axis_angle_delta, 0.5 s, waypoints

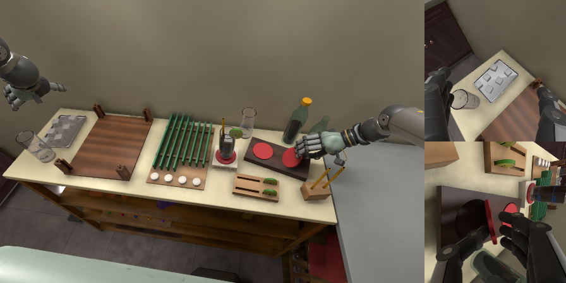R 608 -259 88, -1 73 -68, 0 68 73, 14, tips 0 -17 145, 23 14 146, 0 14 147, -23 14 146. L 595 679 267, 40 59 -70, 72 -67 -15, 126, tips 0 76 145, 23 -74 147, 0 -74 147, -23 -74 147. Base. Head 8 52. Camera 130 11 722, 61 9 -79, 14 -99 0

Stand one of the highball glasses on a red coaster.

right position: 0.0 -2.6 3.2; gripper: 1.4; thumb: 0.0 0.1 0.0; index: 0.0 0.1 0.0; middle: 0.0 0.1 0.0; ring: 0.0 0.1 0.0
left position: 0.0 0.0 0.0
base: 0.0 0.0 0.0
head: 0.2 -0.1
